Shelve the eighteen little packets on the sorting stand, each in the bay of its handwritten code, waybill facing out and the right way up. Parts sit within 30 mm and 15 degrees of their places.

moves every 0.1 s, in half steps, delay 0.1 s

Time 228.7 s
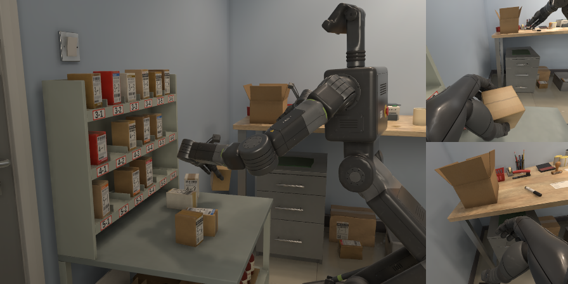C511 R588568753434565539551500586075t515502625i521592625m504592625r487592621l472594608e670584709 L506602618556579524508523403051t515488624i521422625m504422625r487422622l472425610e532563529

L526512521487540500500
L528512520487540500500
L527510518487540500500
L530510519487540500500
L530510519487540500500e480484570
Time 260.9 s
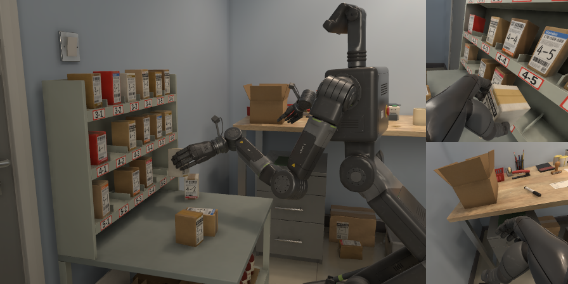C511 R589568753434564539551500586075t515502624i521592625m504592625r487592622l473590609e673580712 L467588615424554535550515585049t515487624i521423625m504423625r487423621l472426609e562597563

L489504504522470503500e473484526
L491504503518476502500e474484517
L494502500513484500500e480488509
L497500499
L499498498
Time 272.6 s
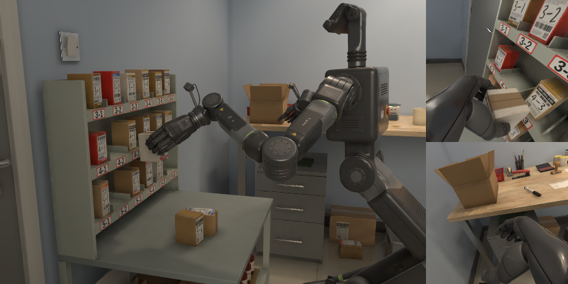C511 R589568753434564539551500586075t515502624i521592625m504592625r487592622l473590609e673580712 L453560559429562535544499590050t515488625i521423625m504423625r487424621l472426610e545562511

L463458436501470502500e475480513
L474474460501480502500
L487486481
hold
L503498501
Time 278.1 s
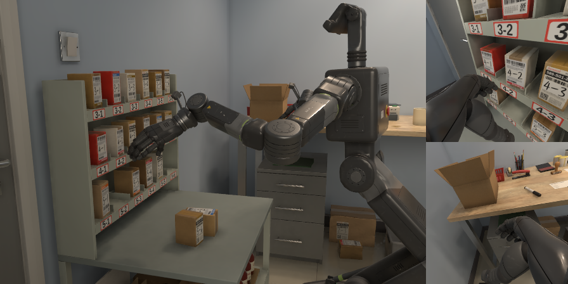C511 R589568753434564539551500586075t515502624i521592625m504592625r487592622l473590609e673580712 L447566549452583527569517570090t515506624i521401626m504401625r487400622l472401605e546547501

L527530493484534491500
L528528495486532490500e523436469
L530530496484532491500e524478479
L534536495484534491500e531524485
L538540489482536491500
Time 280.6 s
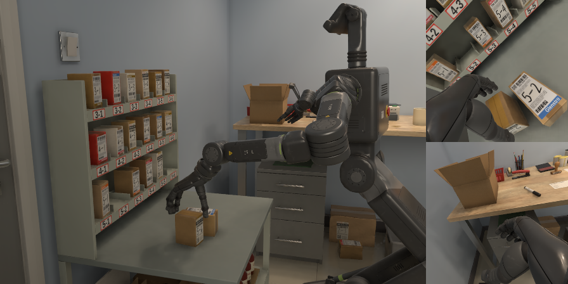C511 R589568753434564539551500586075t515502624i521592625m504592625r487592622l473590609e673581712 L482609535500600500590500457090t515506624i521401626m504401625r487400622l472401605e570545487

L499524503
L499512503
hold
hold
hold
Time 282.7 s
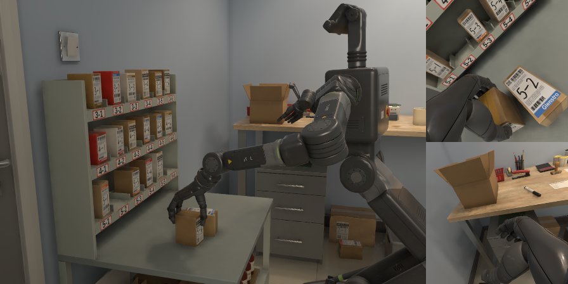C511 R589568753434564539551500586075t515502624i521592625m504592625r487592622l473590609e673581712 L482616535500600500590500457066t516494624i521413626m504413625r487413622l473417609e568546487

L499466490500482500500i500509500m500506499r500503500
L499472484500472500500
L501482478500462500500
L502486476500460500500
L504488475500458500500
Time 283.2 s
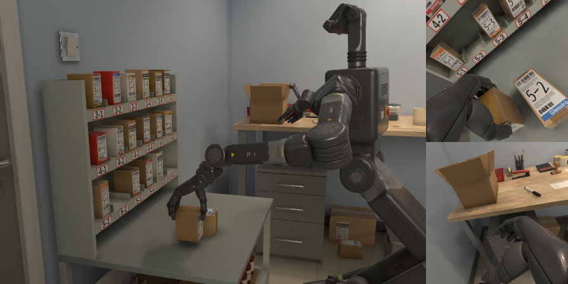C511 R589568753434564539551500586075t515502624i521592625m504592625r487592622l473590609e673581712 L482610532500600500596500474065t516494625i521414626m504414625r487414622l473417609e572549487

L505490477500458500500
L504492482500464500500
L503492484500470500500
L503494490498480501500e501502502
hold
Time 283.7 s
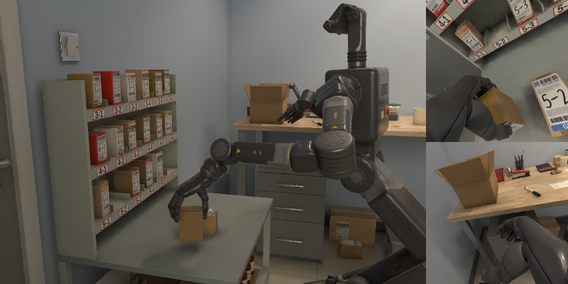C511 R589568753434564539551500586075t515502624i521592625m504592625r487592622l473590609e673581712 L483608526500600501600500506065t516494625i521414626m504414625r487414622l473417609e576554488

hold
hold
hold
L498512501
L498526501501502497500
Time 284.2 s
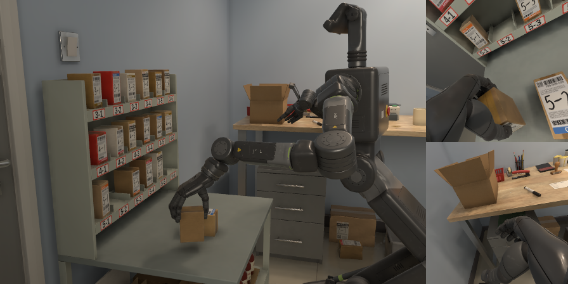C511 R589568753434564539551500586075t515502624i521592625m504592625r487592622l473590609e673580712 L483608525500600500599500510065t516494625i521414626m504414625r487414622l473417609e576554488

L500532500t499485499r501502500
L499526503
L501520502
L501514502
L499506503
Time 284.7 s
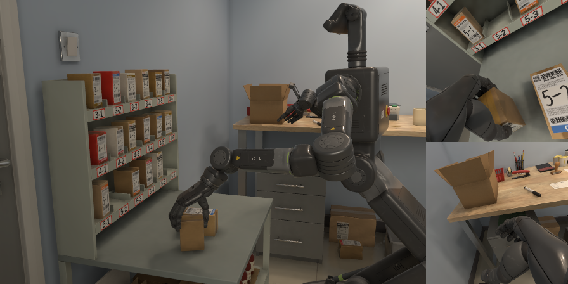C511 R589568753434564539551500586075t515502624i521592625m504592625r487592622l473590609e673580712 L483615525501600501600499510065t515494625i521414626m504414625r488414622l473417609e575555489

L499502503
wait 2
L500500500t500492500i500503500m500502500r500501500
L500498500t501500500i500500501m500501500r500501500
Lt500501500i500499500m500499500r500499500l500499500
Lt500502500i500499500m500498500r500498500l500498500
L499498503t499501500i500498500m500497500r500497500l500497500
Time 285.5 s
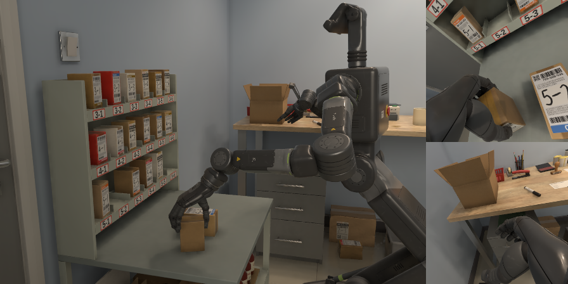C511 R589568753434564539551500586075t515502624i521592625m504592625r487592622l473590609e673580712 L483616525501600501600499510067t516496624i521413626m504414625r488414622l473417609e575556489

L499494503t499502500i500497500m500497500r500496500l500497500
L499478503t500507500i500492500m500491500r500491500l500490498
L498458501501498502500t500508500i500490500m500490500r500490500l500488496
L496440501503494501500
L496430501503490503500i500497499l500496498
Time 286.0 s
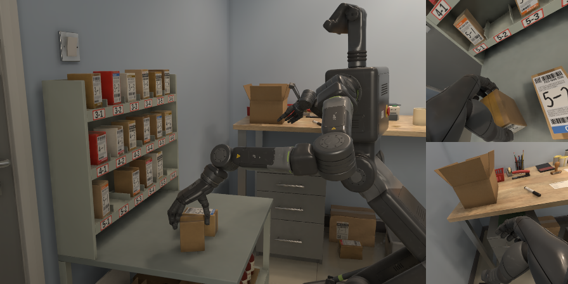C511 R589568753434564539551500586075t515502624i521592625m504592625r487592622l473590609e673580712 L483612525500600501599500510083t515503624i521405626m504405625r488404622l473405607e576555489

L499434503507482508500e508500497
L507452502510474511500
L513478502513468514500i500499500
L518496502514468516500l499497499
L517502500514468516500
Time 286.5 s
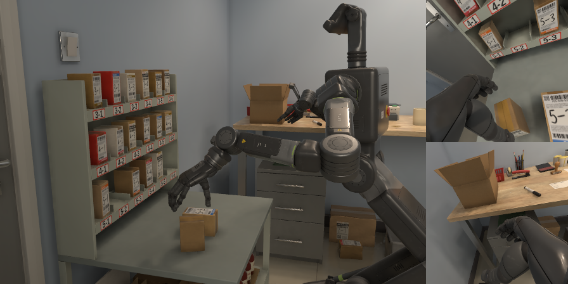C511 R589568753434564539551500586075t515502624i521592625m504592625r487592622l473590609e673581712 L483599525494600506597505525089t515505624i521402625m504401625r488401622l473404606e579557489

L516496499512468517500
L514490497512466517500
L514488497514466516500
L512490498514468516500e527538524
L512492498513468519500e526538527
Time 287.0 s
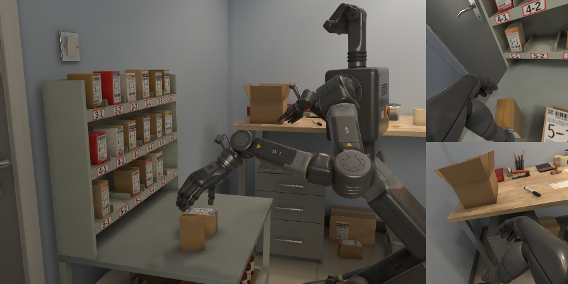C511 R589568753434564539551500586075t515502624i521592625m504592625r487592622l473590609e673581712 L487598525474595514582514555089t515505624i521401625m504401625r488401622l472401605e588569494

L511494501513468519500
L513496500515466518500
L511498501514468516500
L513500500512468517500
L513502500512468517500
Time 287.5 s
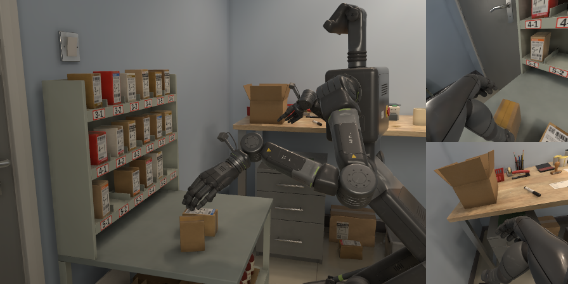C511 R589568753434564539551500586075t515502624i521592625m504592625r487592622l473590609e673581712 L490596524455588515561518577089t515505624i521401625m504401625r488401622l472401605e595580502

L513500500513468519500e517538545
L511502501515466518500e514536546
L511502501515466518500
L511504502515468518500
L511504502512468517500
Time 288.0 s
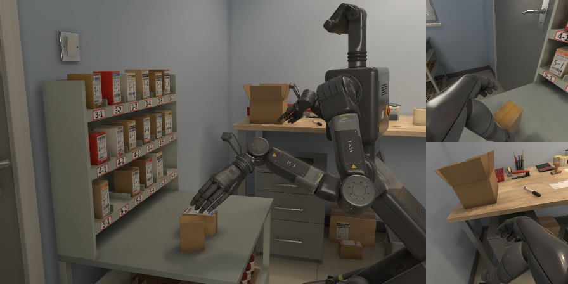C511 R589568753434564539551500586075t515502624i521592625m504592625r487592622l473590609e673581712 L492596524438578510533515593089t515505624i521401625m504401625r488401622l472401605e599590514

L512506504512468517500
L510508505513468519500
L508508506515468518500e504526556
L506508506514470516500e501522552
L506508504512474515500e498518545
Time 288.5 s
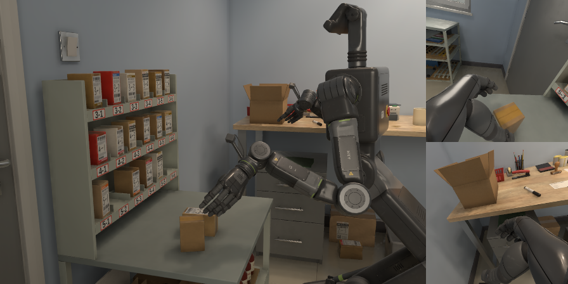C511 R589568753434564539551500586075t515502624i521592625m504592625r487592622l473590609e673581712 L495597524425566499505506600089t515505624i521401625m504401625r488401622l472401605e601598529

L504508505508480512500e500514538
L501506504504488507500
hold
hold
L497498499
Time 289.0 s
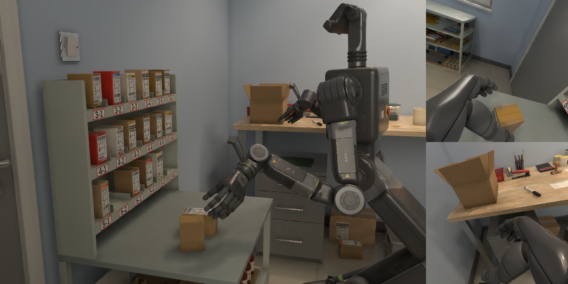C511 R589568753434564539551500586075t515502624i521592625m504592625r487592622l473590609e673581712 L496599525420560492489500599089t515505624i521401625m504401625r488401622l472401605e602601537

hold
hold
hold
L497500499
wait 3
L487524498t500495500i500505500m500505500r500504500l500504502
L474546498500498500500l500508503e489498493
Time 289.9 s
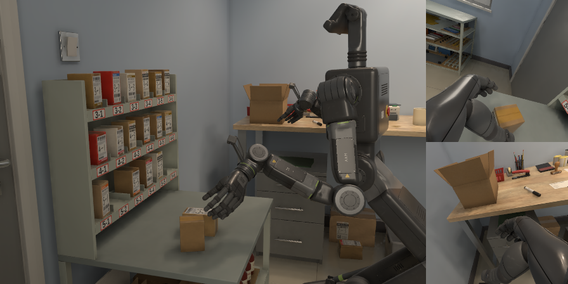C511 R589568753434564539551500586075t515502624i521592625m504592625r487592622l473590609e673581712 L496598524420560492490500599089t515505624i521401625m504401625r488401622l472401605e601601536

L466564499t500495500i500504500m500505500r500505500l500503501e485498493
L465564497500498500500t500495500i500504500m500505500r500505500l500502501e483500500
L470562498t500495500i500505500m500505500r500505500l500502501e486502509
L477550500t500499500i500501500m501500500e488502508
L483538500t500494500i500502500m500501500e489502506
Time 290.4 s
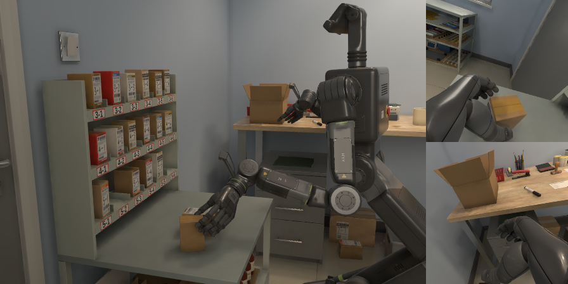C511 R589568753434564539551500586075t515502624i521592625m504592625r487592622l473590609e673581712 L488612524420560491488500599073t515498624i521409626m504409625r488409622l472406608e598601536

L487526498t500499500m500501500e491502503
L491514499t500496500i500502500e494500502
Lt500501500e496500501
hold
hold
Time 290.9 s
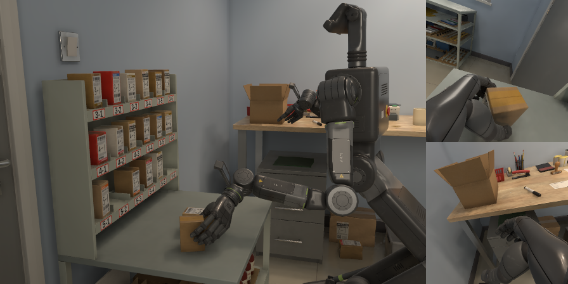C511 R589568753434564539551500586075t515502624i521592625m504592625r487592622l473590609e673580712 L486618523420560491488500599068t515494625i521411626m504410625r488410622l472409609e597601537

hold
Lt500498500i500502500m500503500r500502500l500504501
Lt500496500i500504500m500505500r500505500l500506501
Lt500496500i500504500m500505500
Lt500496500i500505500m500505500r500505500l500504500
Lt500496500i500505500m500505500r500505500l500503500
Lt500496500i500505500m500505500r500505500l500503500
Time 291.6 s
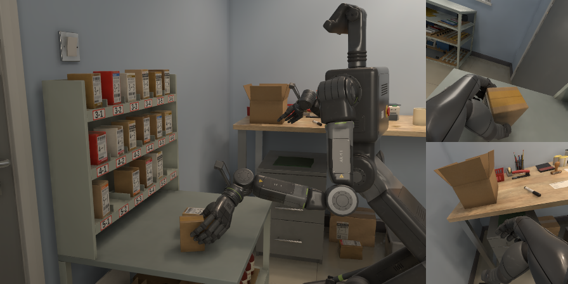C511 R589568753434564539551500586075t515502624i521592625m504592625r487592622l473590609e673581712 L486618523421560491488500599059t515491625i521416626m504417625r488416622l473416610e597601537

Lt500496500i500505500m500505500r499505500l500503500
Lt500496500i500505500m500505500r499505500l500503500
Lt500496500i500505500m500505500r500505500l500503500
Lt500496500i500505500m500505500r500505500l500503500
Lt500499500i500501500m500501500r500506500l500505500
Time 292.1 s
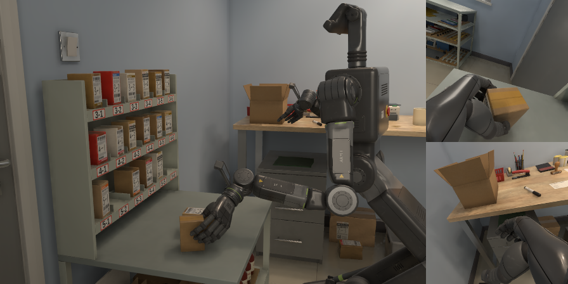C511 R589568753434564539551500586075t515502624i521592625m504592625r487592622l473590609e673581712 L486618523421560491488500599048t515486625i521423626m504423626r487423622l473421610e597601537

Lt500493499i500502499r500504500l500505500
Lt500487498i500504499m500501499r500501500
Lt500483498i500506499m500503499r500502499
L498496501t500485498
L498474501t500485498i500509499m500505499l500502500
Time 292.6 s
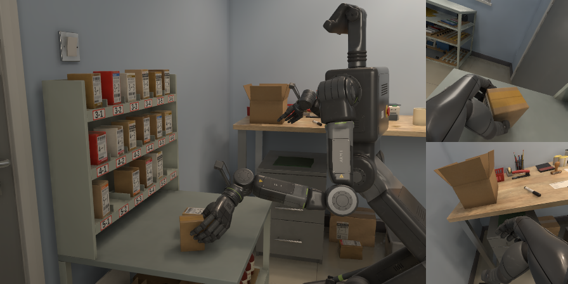C511 R589568753434564539551500586075t515502624i521592625m504592625r487592622l473590609e673581712 L486618523421560491488500599045t516484624i521424625m504424625r487425622l473426610e597601537

L496446506m500506499r501502500
L491416516499504498500e472496493
L486400532499506498500t499485498m500505499e456496496
L483402555499508498500e446498510
L482422578501510497500e442502528
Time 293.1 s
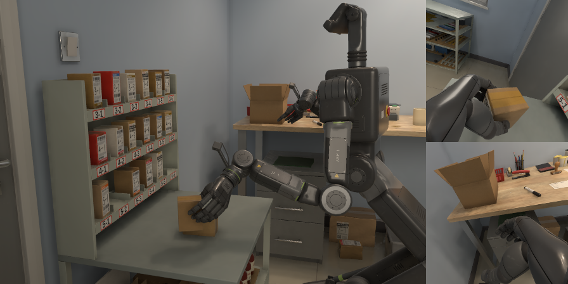C511 R589568753434564539551500586075t515502624i521592625m504592625r487592622l473590609e673580712 L484602528421561493491500600045t515485624i521425625m504425625r488425622l473428610e592601537

L483448599501510497500e447504543
L485474611501510497500e457506555
L486494619502508499500e466506562
L486502619500508500500e468504560
L486504619500508500500e459496541
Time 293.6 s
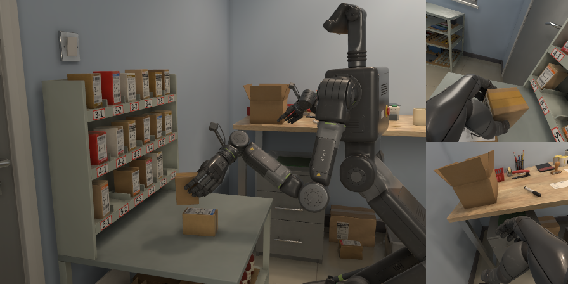C511 R589568753434564539551500586075t515502624i521592625m504592625r487592622l473590609e673580712 L481593554422562499498499600045t515485624i521425625m504425625r488425622l473428610e580602548

L486502619500510500500e457494542
L484498615500510500500e463492553
L485498617502510499500e470492567
L485496617501510502500
L485496617501512502500t501485498i499507499r500503499
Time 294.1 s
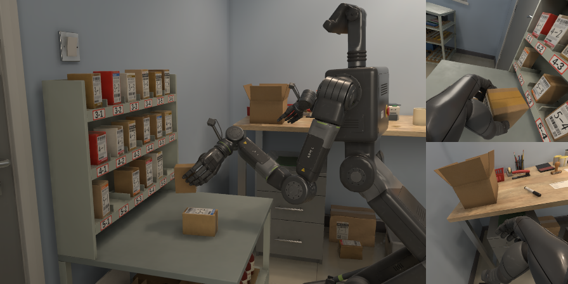C511 R589568753434564539551500586075t515502624i521592625m504592625r487592622l473590609e673580712 L477593584422562505506499600045t515485624i521425625m504425625r488425622l473428610e570600561

L485494617501512502500
L487494616500510500500
L489494616501510502500e477476569
L491494615501512502500e475474563
L492492613501512502500e464468550
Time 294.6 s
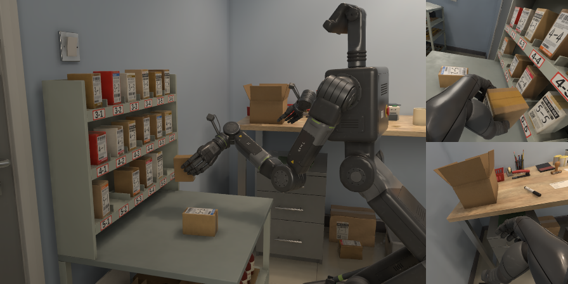C511 R589568753434564539551500586075t515502624i521592625m504592625r487592622l473590609e673580712 L474592614422561512515500599045t515485625i520425625m504425625r487425621l473428610e565596580

L494492612501512502500e456462545
L495492590501508502500e453462531
L497494571500506500500e457466523
L498496537502504499500e474478511
L500498513e490492501
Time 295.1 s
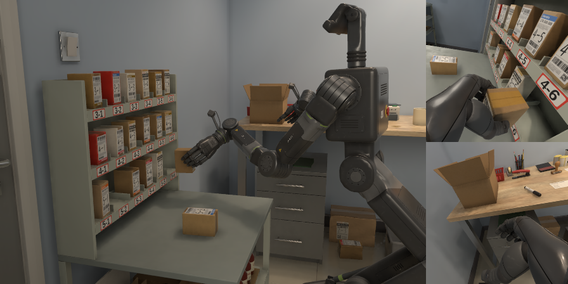C511 R589568753434564539551500586075t515502624i521592625m504592625r487592622l473590609e673581712 L472591638422560517522501598045t515485625i520425625m504425625r487425621l473428610e555587590

hold
hold
hold
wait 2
L501496496
L502496495
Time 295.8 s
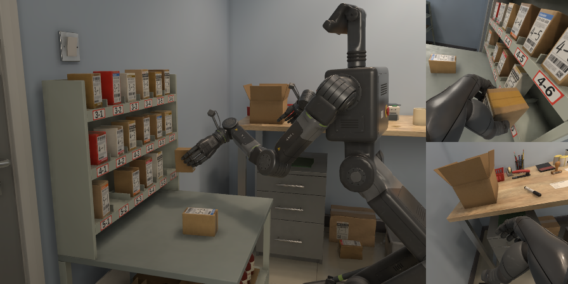C511 R589568753434564539551500586075t515502624i521592625m504592625r487592622l473590609e673581712 L473591638422560518522500597045t515485625i520425625m504425625r487425621l473428610e554586591

hold
hold
hold
L474500505498500501500
L448502514
L431502520
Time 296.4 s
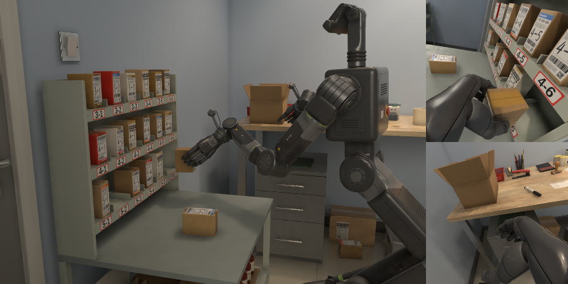C511 R589568753434564539551500586075t515502624i521592625m504592625r487592622l473590609e673581712 L471591638422560518522500597045t515485625i520425625m504425625r487425621l473428610e553586591

L431502521500502500500e460454524
L439500519e457450517
L445498512e462452517
L455498511
L465502508
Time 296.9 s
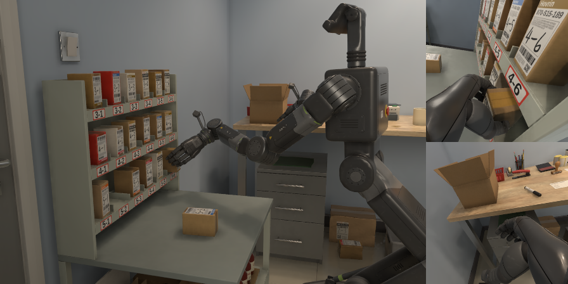C511 R589568753434564539551500586075t515502624i521592625m504592625r487592622l473590609e673580712 L455592643422560518523501597045t515485625i520425625m504425625r487425621l473428610e544574597

L480506505e486478509
L492510501e487488500
L497506499e492494496
L499502498
Lt499485497i501508499m501504499r500501500
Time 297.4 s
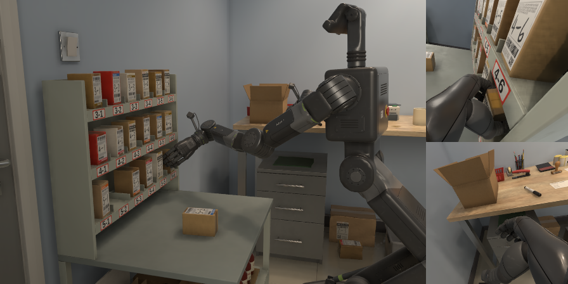C511 R589568753434564539551500586075t515502624i521592625m504592625r487592622l473590609e673581712 L450593645422560518523501597045t516485625i520425625m504425625r487425621l473428610e541569599

hold
hold
Lt499492499i500504499m500502499r500501500
L501498497t500500501i499500500m499500500
Lt500501500i499499500m499499500r500499500l500499500
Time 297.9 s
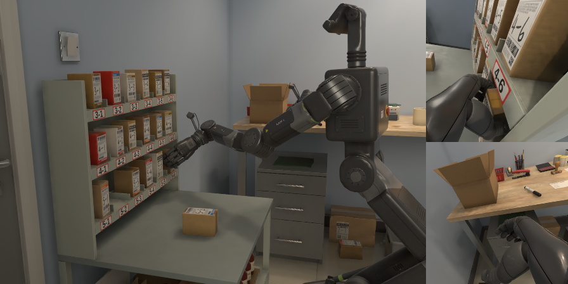C511 R589568753434564539551500586075t515502624i521592625m504592625r487592622l473590609e673581712 L450594645422560518523501597045t516485624i522424625m504424625r487425622l473428610e540569599

Lt500501500i499498500m500498500r500498500l500498500
L499498498t500501500i500498500m500498500r500497500l500497500
L499496498t500502500i500497500m500497500r500497500l500496500
Lt500507500i500492500m500492500r500491500l500487500
L505496496t499512500i500487500m500487500r500486500l500482498
L522498490i500488500m500488500r500487500l500485497
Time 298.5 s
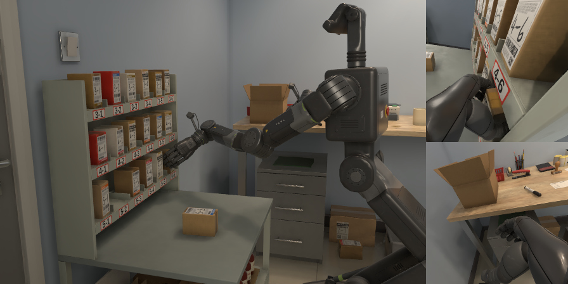C511 R589568753434564539551500586075t515502624i521592625m504592625r487592622l473590609e673581712 L450593645422560518523501597054t516489625i521420625m504420625r487420622l473421610e540569599

L545502483499500498500l500492498
L569508474497502492500t500502500
L583516463495502485500
L565528448493506475500
L532536434491508467500
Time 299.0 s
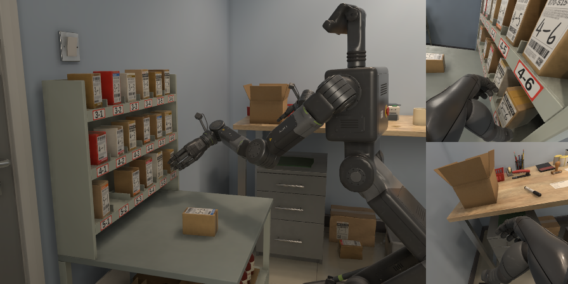C511 R589568753434564539551500586075t515502624i521592625m504592625r487592622l473590609e673581712 L462595640425564518524501597076t515499625i521408625m504408625r487407622l472406607e545579592

L497536417489510462500e487514439
L480532403488510460500e476502436
L474522393490508459500e473496433
L478516387490506459500e476494436
L488508386488504460500e478492436
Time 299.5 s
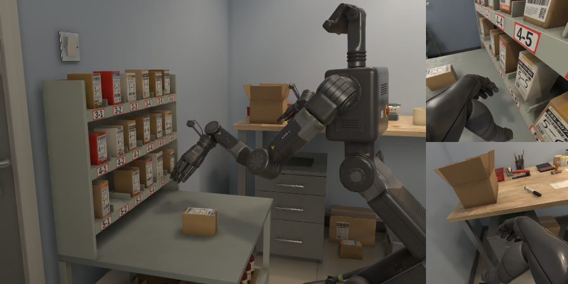C511 R589568753434564539551500586075t515502624i521592625m504592625r487592622l473590609e673581712 L464604620451586516532501595076t515499625i521408625m504408625r487407622l473406607e543583576

L496502383488504460500e480488435
L506498382489502462500
L512494382489502462500
L518492399491500467500e512512485
L519490413492500471500e535532541
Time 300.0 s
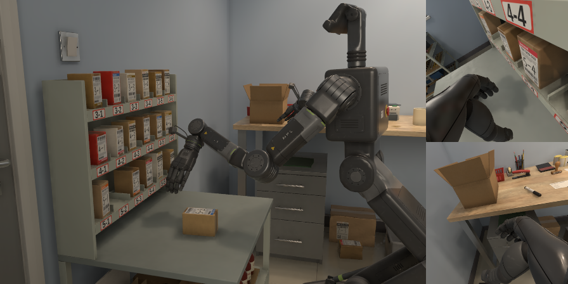C511 R589568753434564539551500586075t515502624i521592625m504592625r487592622l473590609e673580712 L465606591483598508535498594076t515499625i521408625m504408625r487407622l473406607e539581560

L525496424491498474500e544536574
L530496416488496470500e533522573
L537494403488494464500e521506567
L540498406486492460500e507494557
L537502417485492461500e497486546
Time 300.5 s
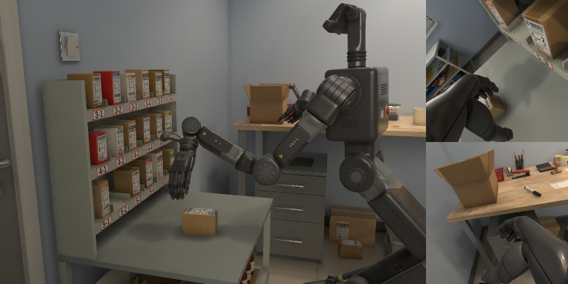C511 R589568753434564539551500586075t515502624i521592625m504592625r487592622l473590609e673581712 L472604568509600501532496595076t515499625i521408625m504408625r487407622l473406607e546586573

L534512440483490462500e490484537
L529516456483490463500e486480528
L521518476485490469500e486482522
L514516487488492477500e486484515
L507512496493496486500e491490510
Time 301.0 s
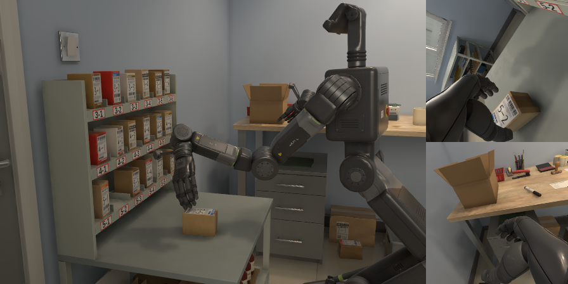C511 R589568753434564539551500586075t515502624i521592625m504592625r487592622l473590609e673580712 L481607553540591492523498597076t515499625i521408625m504408625r487407622l473406607e544582581

hold
hold
hold
L507520496
L511544496
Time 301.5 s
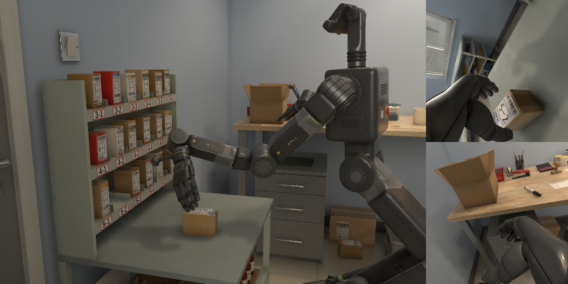C511 R589568753434564539551500586075t515502624i521592625m504592625r487592622l473590609e673581712 L483608553546588490521500598076t515499625i521408625m504408625r487407622l473406607e542581582

L515554495
L513548495
L509538497
L508528499
L504514499
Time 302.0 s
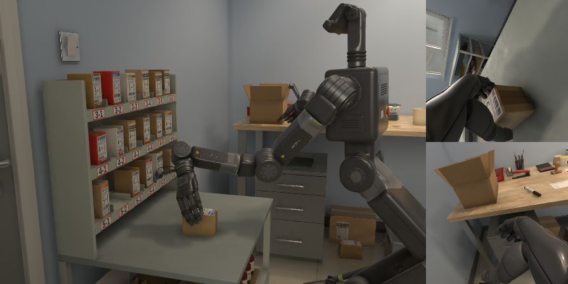C511 R589568753434564539551500586075t515502624i521592625m504592625r487592622l473590609e673581712 L485619552546588490521500598076t515499625i521408625m504408625r487407622l473406607e547585581

hold
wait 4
L501498502
hold
hold
hold
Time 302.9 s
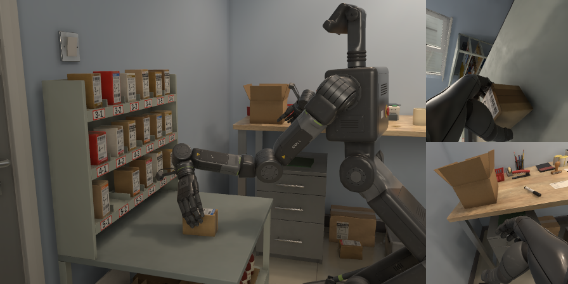C511 R589568753434564539551500586075t515502624i521592625m504592625r487592622l473590609e673581712 L486621552546588490521500598076t515499625i521408625m504408625r487407622l473406607e547585581

Lt500498500i500502500m500503500r500502500l500502501
Lt500496500i500505500m500505500r500505500l500504502
hold
Lt500496500i500505500m500505500r500505500l500504501
Lt500496500i500505500m500505500r500505500l500506500
Li500505500m500505500r500505500l500505500
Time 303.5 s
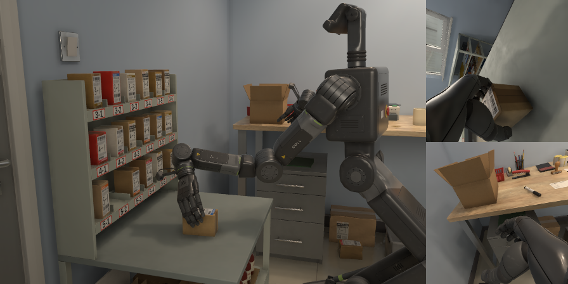C511 R589568753434564539551500586075t515502624i521592625m504592625r487592622l473590609e673581712 L486621552546588490521500598066t515495625i521414625m504414625r487413622l473411609e547585581

Lt500496500i500505500m500505500r500505500l500505500
Lt500496500i500505500m500505500r500505500l500505500
Lt500496500i500505500m500505500r500505500l500505500
Lt500496500i500505500m500505500r500505500l500505500
Lt500500499i501500500m500501500r500506500l500504500
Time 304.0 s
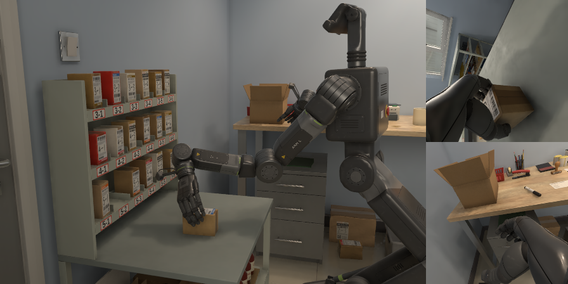C511 R589568753434564539551500586075t515502624i521592625m504592625r487592622l473590609e673581712 L486621552546588490521500598055t515490625i521421625m504421625r487420622l473420609e547585581

Lt500494500i500502500
Lt500487499i500504499m500502499r500501500
Lt500484499i500507499m500503499r500503499
L499496498501500502500t500486499
L499486498500500506500t500485498i500509499m500506499l500503500
